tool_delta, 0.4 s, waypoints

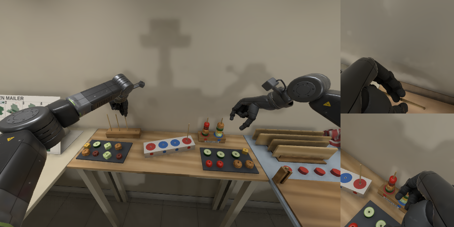R 265 303 413, -34 94 -6, -19 -1 98, 31, tips 15 15 124, 15 78 125, 6 43 75, -10 40 67, -21 39 59. L -260 385 610, 0 100 0, 67 0 -74, 6, tips 14 -29 124, 21 -52 124, 6 -50 124, -10 -40 61, -21 -40 55. Base. Camera 546, 0 54 84, 100 0 0

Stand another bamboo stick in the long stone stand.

R500500500500500500501t500499500i500500500m500500500r500500500l500500501 L501505524500500500499t500500500i501500500m500500500r500500501l500500501 B500500500
